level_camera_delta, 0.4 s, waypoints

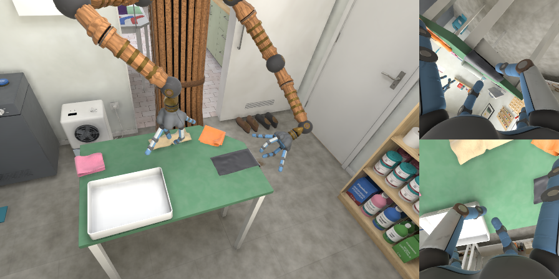R -101 801 793, 0 100 0, 77 0 -64, 23, tips 0 -21 179, 146 0 158, 0 21 179, -146 0 158. L 415 1006 926, -80 50 -34, 47 87 17, 48, tips 0 34 179, 145 0 158, 0 -34 179, -146 0 158. Base. Camera 1860, 7 70 71, 100 -9 0

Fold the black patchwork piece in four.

R500500500500500500501t500500500i500500499m500501499r500500500 L460523483503497501501t500500500i501500499m500500500r500500500 B500500500
